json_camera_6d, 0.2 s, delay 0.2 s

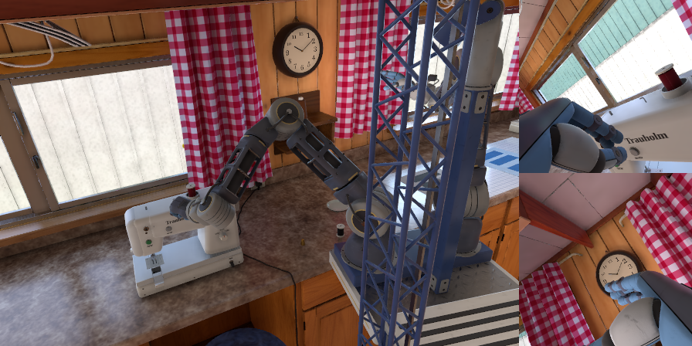R 451 -342 1226, -100 3 -7, -7 -75 65, 81, tips 13 -10 103, 18 89 104, 3 90 105, -11 90 102. L -231 127 1012, -22 52 82, 82 55 -13, 4, tips 13 -29 105, 20 -43 106, 5 -47 106, -9 -34 56. Camera 833, -8 -90 -42
{"right": {"position": [0.451, -0.342, 1.226], "rotation": [0.036, -0.658, -0.752, -0.072, -0.752, 0.655], "gripper": 0.081, "thumb": [0.013, -0.010, 0.103], "index": [0.018, 0.089, 0.104], "middle": [0.003, 0.090, 0.105], "ring": [-0.011, 0.090, 0.102]}, "left": {"position": [-0.231, 0.127, 1.012], "rotation": [0.524, -0.648, 0.552, 0.823, 0.553, -0.132], "gripper": 0.004, "thumb": [0.013, -0.029, 0.105], "index": [0.020, -0.043, 0.106], "middle": [0.005, -0.047, 0.106], "ring": [-0.009, -0.034, 0.056]}}

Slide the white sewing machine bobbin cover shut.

{"right": {"position": [0.450, -0.342, 1.226], "rotation": [0.037, -0.657, -0.753, -0.072, -0.753, 0.654], "gripper": 0.081, "thumb": [0.013, -0.010, 0.103], "index": [0.018, 0.089, 0.104], "middle": [0.003, 0.090, 0.105], "ring": [-0.011, 0.090, 0.102]}, "left": {"position": [-0.273, 0.223, 1.007], "rotation": [0.609, -0.483, 0.630, 0.762, 0.576, -0.295], "gripper": 0.000, "thumb": [0.013, -0.037, 0.105], "index": [0.020, -0.042, 0.106], "middle": [0.005, -0.042, 0.106], "ring": [-0.009, -0.034, 0.056]}}
